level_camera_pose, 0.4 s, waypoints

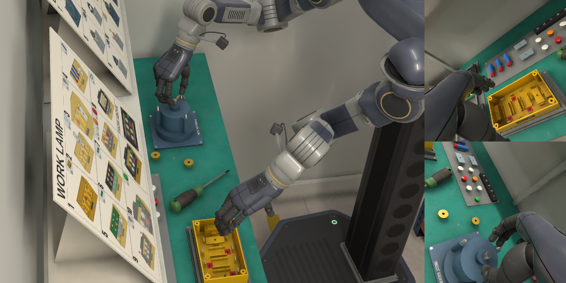R -62 1236 1419, 0 100 0, -65 0 -76, 38, tips 15 20 124, 24 73 125, 6 73 125, -10 40 66, -21 39 59. L 108 1207 986, 0 100 0, 96 0 27, 96, tips 15 12 123, 21 -106 124, 4 -106 125, -13 -107 122, -28 -104 102. Base. Camera 2146, 2 70 71, 100 -3 0
R484809605500600500435500424038t500500500i500500500m500500500r500500500l500500500 L527802496500600500596500527096t500500500i500500500m500500500r500500500l500500500 B500500500

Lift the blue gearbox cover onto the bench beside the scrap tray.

R485816604501600500435501424038
